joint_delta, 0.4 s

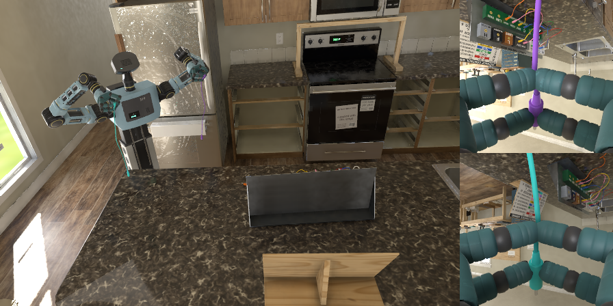R joints 138 70 -85 117 -84 81 128, 460 -233 485, 79 21 -58, -26 97 0, 0, tips 19 -4 108, 19 6 108, -19 9 107, -19 -10 107. L joints 146 70 -94 118 84 -93 -36, 461 306 482, 81 13 -57, -17 99 -1, 0, tips 19 4 107, 19 -5 107, -19 -9 106, -19 9 106. Torso joints 764. Base. Camera 2039 -659 1146, -69 48 -54, 61 79 -8

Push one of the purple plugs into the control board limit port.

R501500500501500501500501t500512489i500481481m500482484r500518484 L501500500501500499500500t500488489i500518483m500517485r500485485 B501507495
